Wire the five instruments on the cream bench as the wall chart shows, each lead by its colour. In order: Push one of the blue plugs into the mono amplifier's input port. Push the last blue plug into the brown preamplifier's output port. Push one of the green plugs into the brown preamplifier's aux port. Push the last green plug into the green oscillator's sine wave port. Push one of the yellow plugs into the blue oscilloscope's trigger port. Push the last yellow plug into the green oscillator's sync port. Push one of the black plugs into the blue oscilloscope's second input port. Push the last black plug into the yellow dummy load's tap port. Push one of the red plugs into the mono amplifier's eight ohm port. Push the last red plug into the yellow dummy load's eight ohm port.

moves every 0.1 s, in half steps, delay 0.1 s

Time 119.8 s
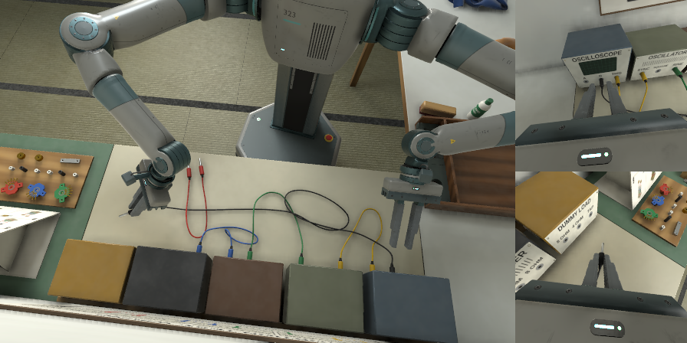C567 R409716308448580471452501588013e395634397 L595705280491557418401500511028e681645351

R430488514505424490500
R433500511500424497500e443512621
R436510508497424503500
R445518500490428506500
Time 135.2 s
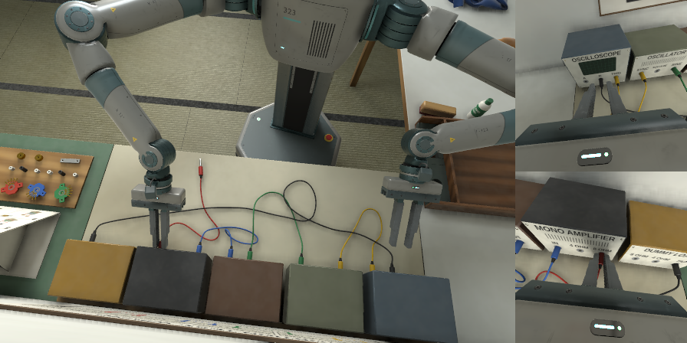C567 R434720282492570429401500511013e398634393 L594705280491557418401500511028e681645351

hold
R501496507498500501500
hold
hold
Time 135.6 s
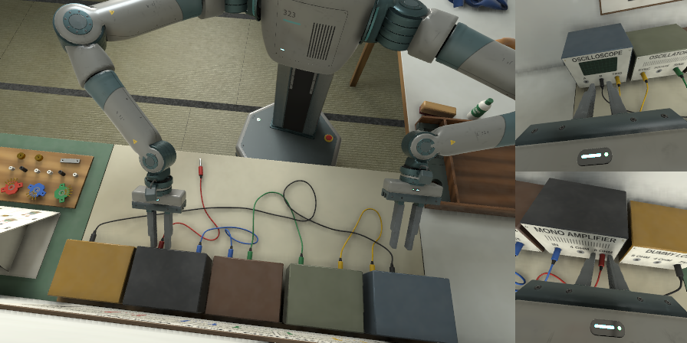C567 R434720282492570429401500511028e397634393 L595705279491557419401500511028e681645351

hold
hold
hold
hold
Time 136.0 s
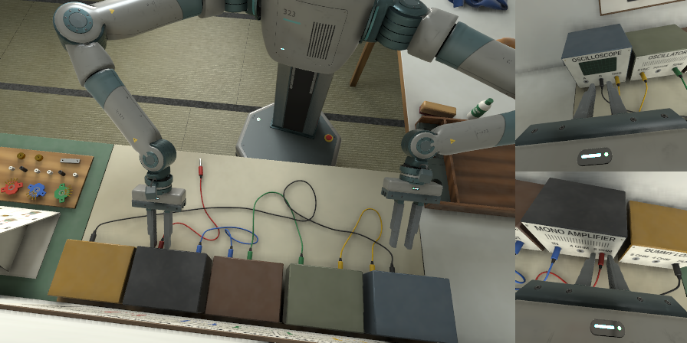C567 R434720282492570429401500511028e397634393 L594705280491557419401500511028e681645351

hold
hold
R498498504
hold
R497498503
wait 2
R500498503
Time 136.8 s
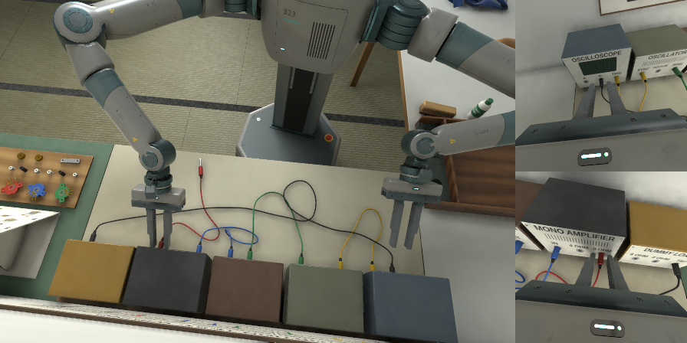C567 R434720282492570429401500511028e397634394 L594705280491557419401500511028e681645351

hold
R501490507502506496500
R502476514506516492500
R504458526512532487500
R507444536518550481500
R510440542521564479500e539438472
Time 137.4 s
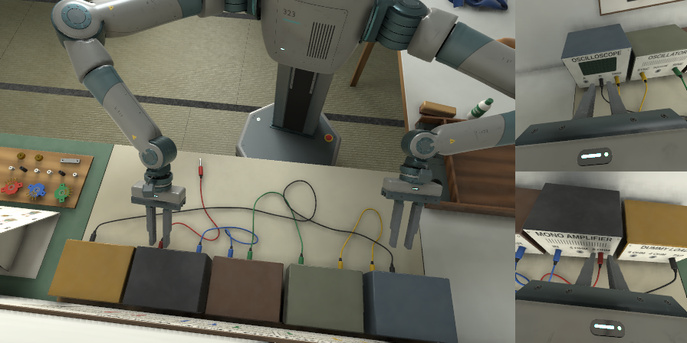C567 R434716285487574434403505524028e399629393 L594705280491557419401500511028e681645351

R512444545524570479500
R514450544524574482500
R514454544522576483500
R515458542521576487500
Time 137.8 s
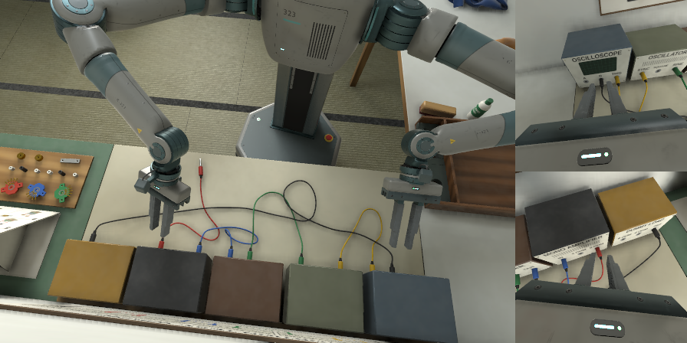C567 R436706292473584454423510563028e407619387 L595705280491557419401500511028e681645351

R518464542519576491500e566468448
R521468543516576494500e569474445
R523472541516578497500e569478448
R523476541513578499500e567488449
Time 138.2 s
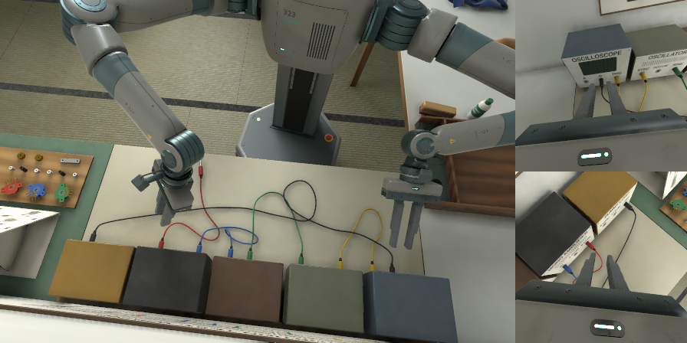C567 R439700300462590480462505592028e418613378 L595705279491557419401500511028e681645351

R521478540513578502500e567492452
R521480540511578504500
R524478540511578506500
R525480541509576508500
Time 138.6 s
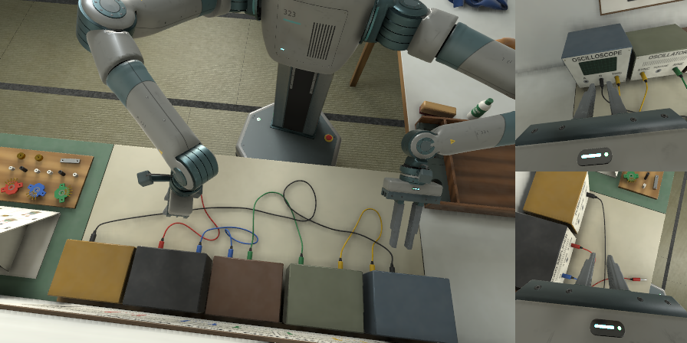C567 R444695307458590510517497599028e429612371 L595705279491557419401500511028e681645351

R525482541509576511500
R524484543511576512500e549514468
R527486543509576513500e546512471
R529488546510576515536
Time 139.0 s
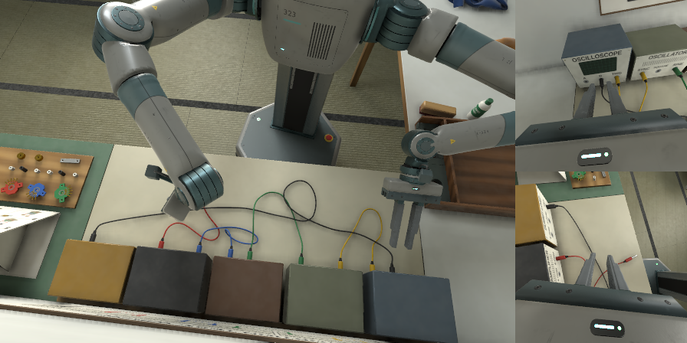C567 R448693314462586532556494583028e437614365 L595705280491557419401500511028e681645351

R531490550512576516500
R532500555514576517500
R530512559516574515500e507532486
R523526557517568514500e498538489
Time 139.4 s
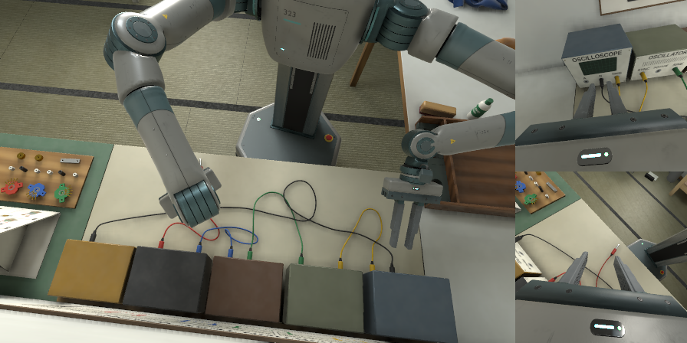C567 R454692322474580554588496547064e440618362 L595705280491557419401500511028e681645351

R515536551519556513500e495544488
R509540540518542508500
R504536529514528504500
R502526517510516502500
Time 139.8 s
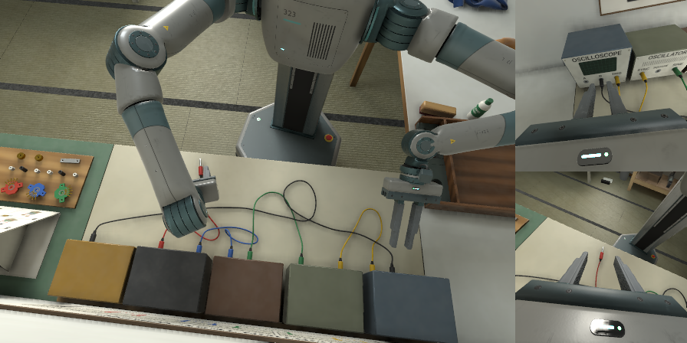C567 R457699330489572569599500515064e438625361 L595705280491557419401500511028e681645351

hold
hold
hold
hold
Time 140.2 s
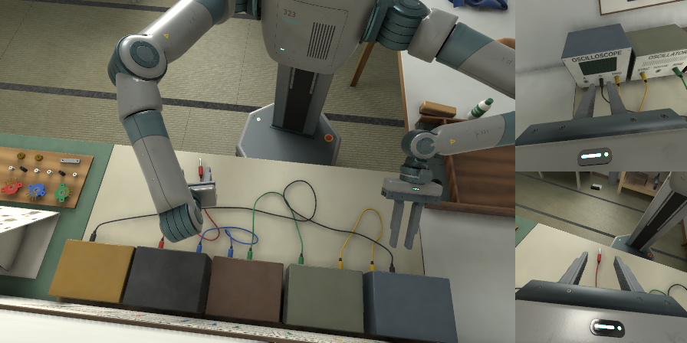C567 R458701332492569572599500511064e438627361 L595705280491557419401500511028e681645351

R495512528499500498464
R491528553
R489554570e453504525
R490574567
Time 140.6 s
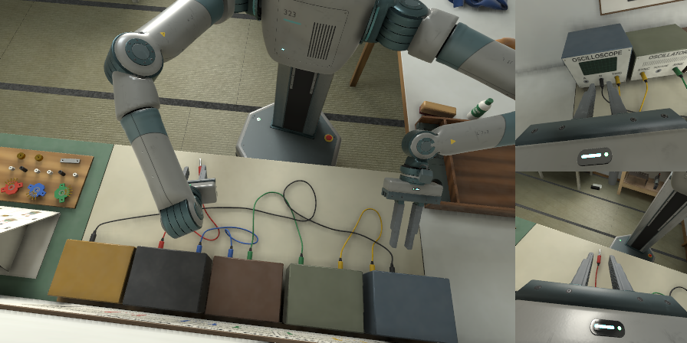C567 R457704337492570572599500511028e432626364 L595705279491557419401500511028e681645351

R495594549500498500500
R497602530
R498590513
R498566504e508544488
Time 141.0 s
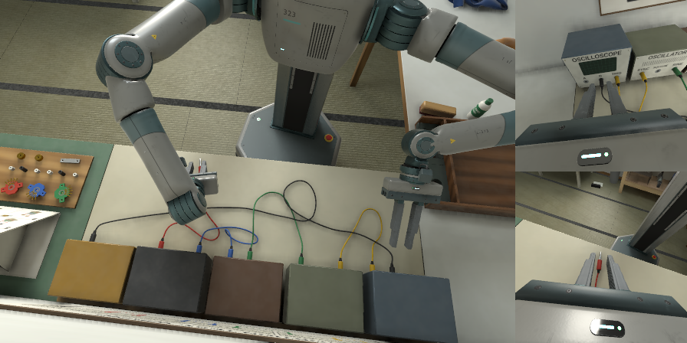C567 R456723345492569572599500512028e428635364 L595705279491557419401500511028e681645351

R500538503e509522492
R500522503
hold
hold
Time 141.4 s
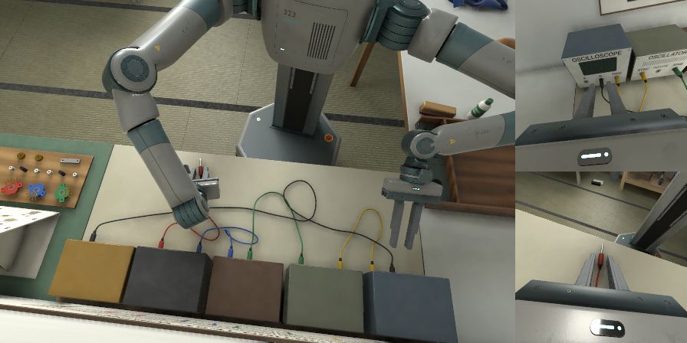C567 R456729345492569572599500512028e429638363 L595705280491557419401500511028e681645351

hold
R500498503497500500472
hold
R500498503500500500500
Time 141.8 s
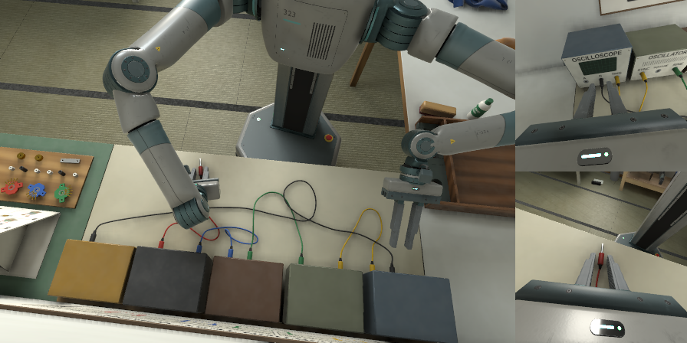C567 R456729345492570571599500512013e429638363 L595705279491557419401500511028e681645351

hold
hold
hold
R497478503499488498500
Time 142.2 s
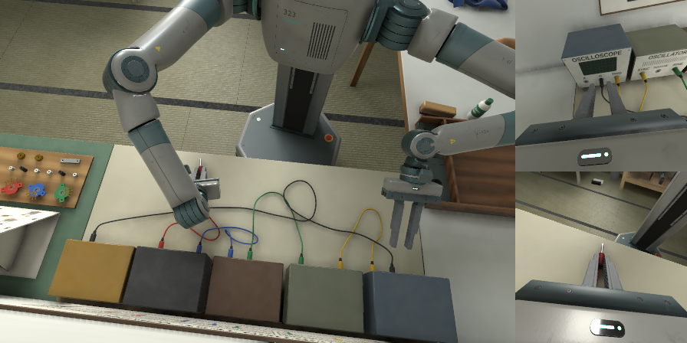C567 R456729345492570571599500512013e429638363 L595705279491557419401500511028e681645351

R496456501499474498500
R493432498496452498500
R489422494495436497500e524432500
R483426486493426492500e522428504
